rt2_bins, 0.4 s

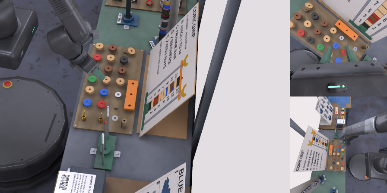R 481 -149 134, 45 23 -86, 71 -68 19, 42. Base. Camera 753 -1185 1402, -6 61 -79, 98 18 7

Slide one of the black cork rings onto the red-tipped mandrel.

0 106 186 88 167 116 90 158 128 128 128
